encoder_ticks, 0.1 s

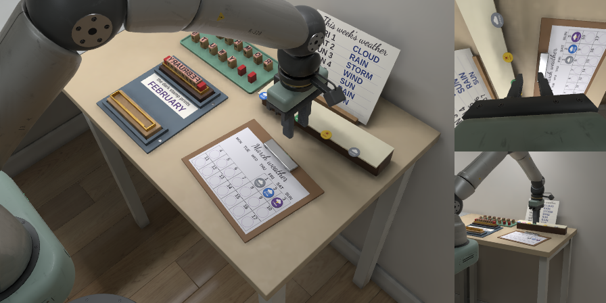R joints 26 43 15 86 -13 53 -96, 605 -163 857, -1 0 -100, -100 1 1, 31. Torso joints 470. Camera 152 -555 1548, 36 50 -79, 74 -67 -9
2342,2542,2217,3027,1900,2647,952,31,470

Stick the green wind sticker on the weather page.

2313,2584,2225,2956,1894,2671,952,31,470
